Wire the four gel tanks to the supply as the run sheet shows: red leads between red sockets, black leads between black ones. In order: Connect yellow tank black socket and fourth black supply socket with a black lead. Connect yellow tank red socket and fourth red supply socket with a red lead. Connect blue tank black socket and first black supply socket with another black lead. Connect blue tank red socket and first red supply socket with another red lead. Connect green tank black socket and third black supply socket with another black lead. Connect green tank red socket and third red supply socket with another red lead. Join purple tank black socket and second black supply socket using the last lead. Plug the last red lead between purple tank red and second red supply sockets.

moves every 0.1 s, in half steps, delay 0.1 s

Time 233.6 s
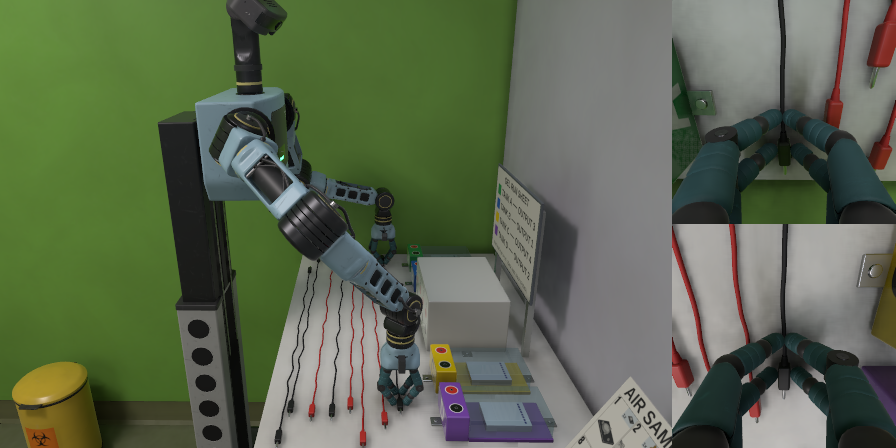C520 R533686486500600500600500496000t519493633i519508633m481513631r481487631e491575456 L540686670500600500400500504000t519506632i519491632m481486631r481515631e468607660

Rt500536472i500453455m500455461r500544462 Lt500474483i500537473m500537477r500463477
Rt500535473i500454456m500456462 Lt500467475i500546458m500544463r500455463
Rt500532475i500456458 Li500545459
R498494502 L496496499r500457464
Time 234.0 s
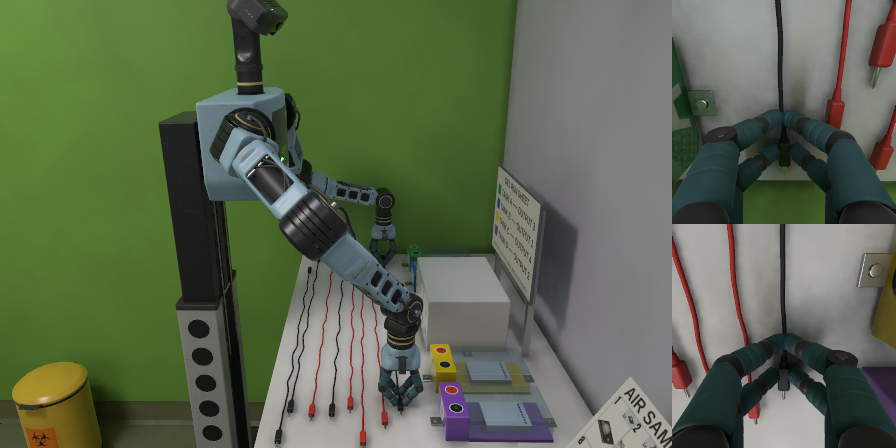C520 R533687486500600500600500496000t519496631i519505631m481511631r481489630e491575456 L540686670500600500400500504000t518504631i519492631m481489630r481512630e468607660

R497482504e503486494 L496484497t500470477i500543461
R499466506 L497466493
R499450508 L497450492
R498442512 L498442488
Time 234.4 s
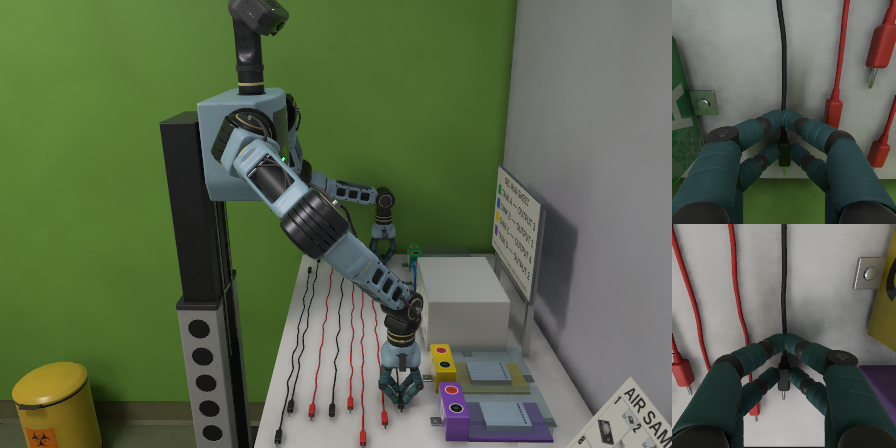C520 R533685487500600500600500496000t519496631i519505631m481511631r481489630e491574455 L540685670499600500400499504000t519503630i519494630m481489630r481511630e467607661

R498444514 L498444488
R499460510 L499458490
R499478506
hold
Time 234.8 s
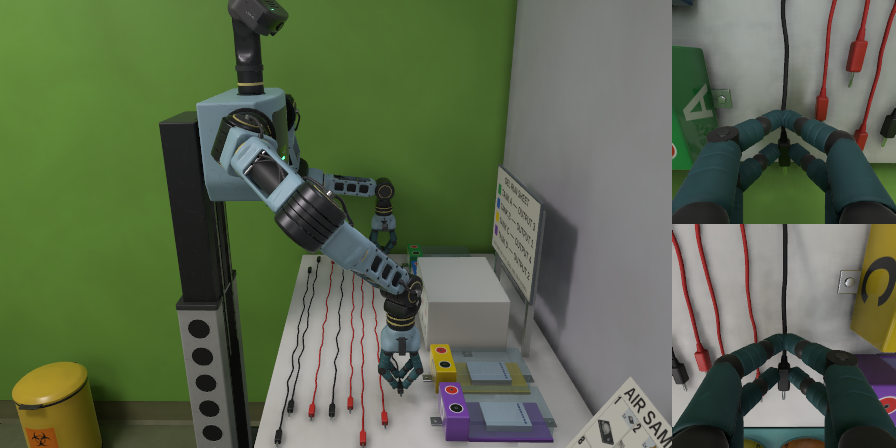C520 R533677488500600500600500496000t519496631i519505631m481511631r481489630e490570452 L540677668500600500400500504000t519503630i519494630m481489630r481511630e465606663

hold
hold
R498492500507504495500 L495488481498506498500
R498484500514508490500 L491476460496510497500
